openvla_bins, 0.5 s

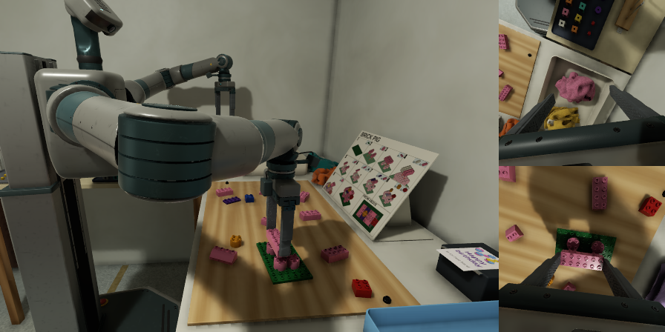R 70 181 667, -2 96 28, 22 28 -93, 94. L -128 -270 1409, -1 96 28, -59 -23 77, 128. Base. Camera 429, 2 -96 -28

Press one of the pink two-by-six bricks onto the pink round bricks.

128 129 127 128 128 128 164 128 128 128 128 128 128 255 128 128 128
